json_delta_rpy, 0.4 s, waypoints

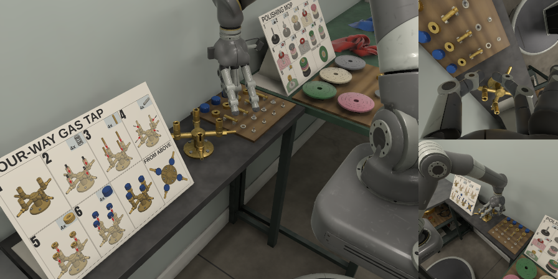R 571 -147 141, -4 3 -100, -83 55 6, 14, tips 0 -20 176, 30 125 157, 0 18 178, -30 125 157. Base. Camera 8 666 727, 49 -62 -61, -79 -62 0

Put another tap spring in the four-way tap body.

{"arm": {"position": {"x": -24.5, "y": -79.2, "z": -37.2}, "rotation": {"roll": 0.0, "pitch": 0.2, "yaw": -4.8}, "thumb": {"thumb_x": 0.0, "thumb_y": 0.5, "thumb_z": 0.2}, "index": {"index_x": 0.0, "index_y": -0.8, "index_z": 0.5}, "middle": {"middle_x": 0.0, "middle_y": 0.1, "middle_z": 0.0}, "ring": {"ring_x": 0.0, "ring_y": -0.7, "ring_z": -0.2}}, "base": {"forward": -0.1, "left": 0.0, "turn_left": 0.0}}
